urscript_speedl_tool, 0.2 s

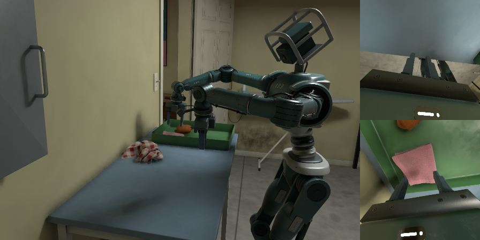R -21 453 1696, -6 100 2, 97 6 -24, 66. L 94 378 1113, 4 98 17, 23 -17 96, 26. Base. Camera 561, 0 25 97, 100 -2 0

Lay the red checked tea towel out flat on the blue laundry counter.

speedl(in_tool([-0.005, 0.002, -0.035, 0.05, 0.00, 0.00]), a=5) # right
rq_move(102) # right
speedl(in_tool([0.000, 0.000, 0.000, 0.00, 0.00, 0.00]), a=5) # left
rq_move(194) # left
set_base([0.000, 0.000, 0.00])
